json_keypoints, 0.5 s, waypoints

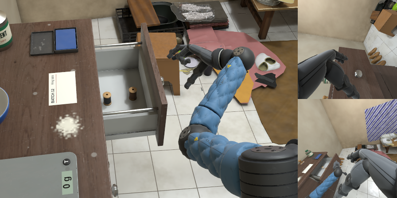R 511 -66 713, -10 78 -62, 99 2 -14, 96, tips 17 -13 122, 29 106 124, 6 107 125, -18 107 121. L 694 259 369, 1 70 -71, -95 -22 -22, 96, tips 17 13 122, 29 -106 123, 6 -107 125, -13 -40 67. Camera -200 549 1248, 66 -14 -74, -17 -99 4
{"right": {"points": [523.9, -159.6, 787.4, 453.9, -67.6, 721.2, 568.7, -65.1, 704.8], "thumb": [16.8, -12.7, 121.9], "index": [29.1, 105.9, 123.5], "middle": [5.6, 107.0, 124.6], "ring": [-18.0, 106.8, 121.1]}, "left": {"points": [693.5, 174.7, 455.2, 639.2, 245.8, 356.4, 749.2, 271.5, 382.5], "thumb": [16.9, 12.9, 121.9], "index": [29.1, -106.0, 123.5], "middle": [5.6, -106.9, 124.6], "ring": [-13.1, -40.1, 67.0]}}

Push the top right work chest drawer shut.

{"right": {"points": [524.0, -159.1, 787.5, 453.9, -67.1, 721.2, 568.7, -64.6, 704.9]}, "left": {"points": [691.3, 215.5, 451.1, 637.0, 286.6, 352.3, 747.1, 312.3, 378.4], "thumb": [16.8, 12.6, 122.0], "ring": [-12.9, -39.7, 67.1]}}
